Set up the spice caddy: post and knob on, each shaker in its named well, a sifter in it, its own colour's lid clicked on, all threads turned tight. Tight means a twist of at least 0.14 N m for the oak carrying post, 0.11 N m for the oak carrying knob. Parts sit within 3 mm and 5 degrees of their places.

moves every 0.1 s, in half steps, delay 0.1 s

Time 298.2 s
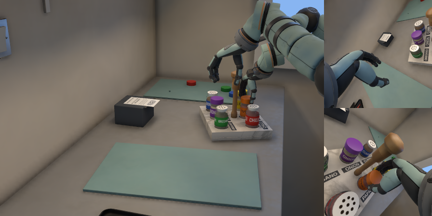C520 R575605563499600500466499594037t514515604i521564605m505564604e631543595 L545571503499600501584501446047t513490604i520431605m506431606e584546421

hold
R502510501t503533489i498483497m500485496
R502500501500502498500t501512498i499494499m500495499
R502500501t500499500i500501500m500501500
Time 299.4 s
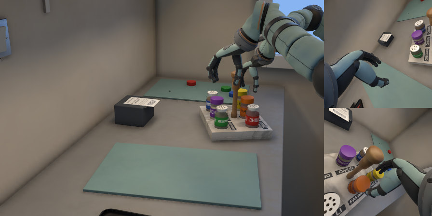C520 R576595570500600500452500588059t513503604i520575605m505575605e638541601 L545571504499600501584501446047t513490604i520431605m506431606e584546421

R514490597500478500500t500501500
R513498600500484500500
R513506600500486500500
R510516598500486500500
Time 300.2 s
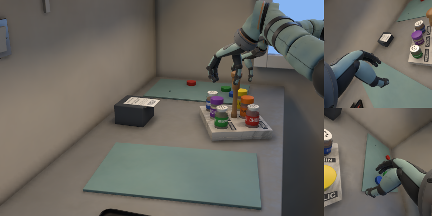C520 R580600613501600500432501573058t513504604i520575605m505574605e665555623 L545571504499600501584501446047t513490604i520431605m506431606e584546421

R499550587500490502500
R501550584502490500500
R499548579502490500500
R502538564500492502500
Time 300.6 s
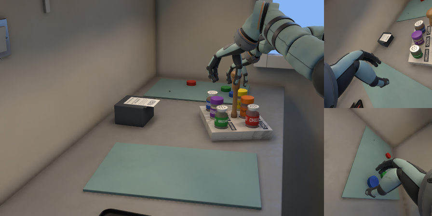C520 R579612632501600500426501568058t513504604i520575605m505574605e670561626 L545571504499600501584501446047t513490604i520431605m506431606e584546421

R503526545500494502500
R501512522
hold
hold
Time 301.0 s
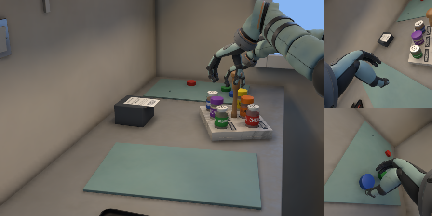C520 R579617641501600500424500565058t513504604i520575605m505574605e672564626 L545571504499600501584501446047t513490604i520431605m506431606e584546421

hold
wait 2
R501496496
R500496494
hold
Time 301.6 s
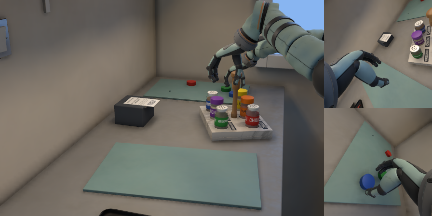C520 R579617641501600500424500565058t513504604i520575605m505574605e672564626 L545571504499600501584501446047t513490604i520431605m506431606e584546421

hold
hold
R501510498
R501526496
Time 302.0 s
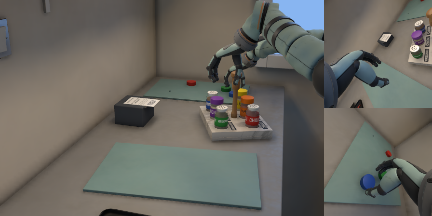C520 R579617640500600500424500565058t513504604i520575605m505574605e672564626 L545571504499600501584501446047t513490604i520431605m506431606e584546421

R501530496
R501526498
R501514498
hold
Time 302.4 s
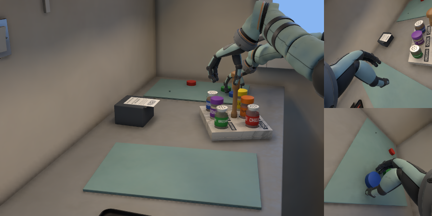C520 R579624640501600500424500565058t513504604i520575605m505574605e671566627 L545571504499600501584501446047t513490604i520431605m506431606e584546421

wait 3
Rt500506500i500494500m500494500
Rt500512500i500488500m500489500
Rt500512500i500488500m500488500
Rt500512500i500489500m500489500
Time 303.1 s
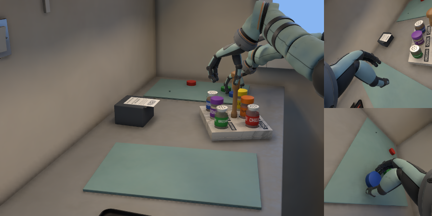C520 R579624640501600500424500565048t513508604i520569605m505569606e671566627 L545571504499600501584501446047t513490604i520431605m506431606e584546421

Rt500503500i499500500m500499499
Rt500510498i499498499m500498498
Rt501517497i499496499m500495497
Ri499494499
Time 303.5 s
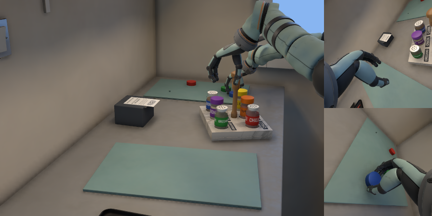C520 R579624640501600500424500565041t513512605i520565605m505566605e671566627 L545571504499600501584501446047t513490604i520431605m506431606e584546421

Rt501516497i499491499m500490498
hold
R501490498500498500500
R501476498500496500500
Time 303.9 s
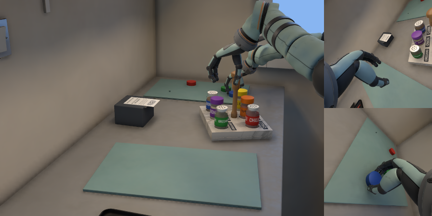C520 R579624640501600500424500565039t513513604i520565605m505565605e671566627 L545571504499600501584501446047t513490604i520431605m506431606e584546421

R497464486500490500500
R486460470500480500500
R477460456500472500500
R472458445500466500500t501511499i500494500m500494499e476488494
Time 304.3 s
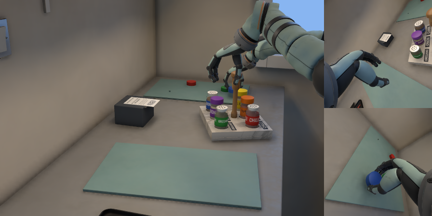C520 R577617636501600500417500556039t513513604i520565605m505565605e671565626 L545571504499600501584501446047t513490604i520431605m506431606e584546421

R468456438500464500500
R465454435500466500500i499494499
R462456431500466500500t501512498
R461456427500466500500
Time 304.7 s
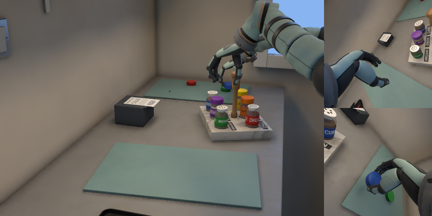C520 R570610624501600501406501535040t513513605i521565606m505565605e666562625 L545571504499600501584501446047t513490604i520431605m506431606e584545421

R461454425500466500500
R460454421499466502500
R457462418499466502500
R456470414500468500500
